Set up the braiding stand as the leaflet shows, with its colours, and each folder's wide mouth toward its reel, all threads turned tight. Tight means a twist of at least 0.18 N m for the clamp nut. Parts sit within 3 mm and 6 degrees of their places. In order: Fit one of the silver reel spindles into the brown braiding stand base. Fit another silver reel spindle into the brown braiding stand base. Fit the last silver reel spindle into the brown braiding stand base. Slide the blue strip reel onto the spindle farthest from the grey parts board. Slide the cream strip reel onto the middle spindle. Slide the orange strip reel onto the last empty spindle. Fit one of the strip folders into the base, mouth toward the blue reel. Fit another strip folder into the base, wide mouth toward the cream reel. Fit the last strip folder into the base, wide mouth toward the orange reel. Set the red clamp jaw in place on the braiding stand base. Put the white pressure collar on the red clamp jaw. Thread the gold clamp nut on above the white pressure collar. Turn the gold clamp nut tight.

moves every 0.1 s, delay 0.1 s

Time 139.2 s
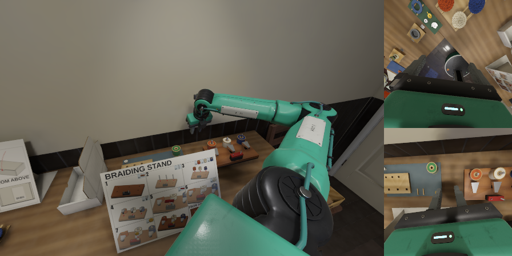C535 R501616403485593534591499542032e601568355 L336581245500600500560500580110e366540157 E447535

R451515497501497500500
R452518497501497500500
R452519498500497501500e453491524
R452519499500497501500e451491522
R452518499
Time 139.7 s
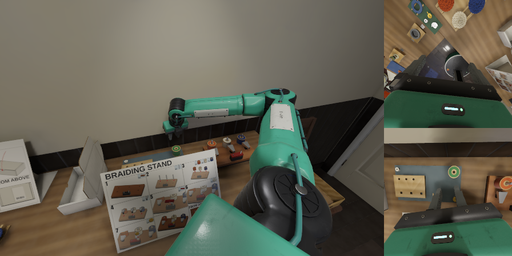C535 R473626403483593533588499547032e577562370 L336581245500600500560500580110e366540156 E447535

R452518498500498500500
R452519498500497500500
R452519498501497501500
R452519498501497501500
R451519499500497501500
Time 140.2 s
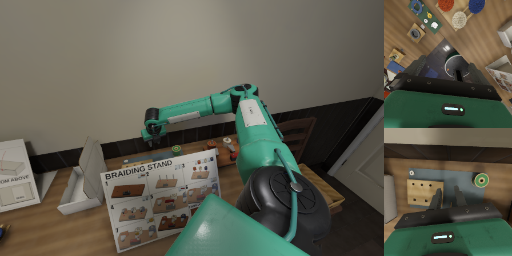C535 R446637402481593532586499551032e549561378 L336581245500600500560500580110e366539156 E447535

R451519499500497500500e446507502
R453518499501497500500e447506499
R453518499501497501500
R456518499500497501500
R460515499
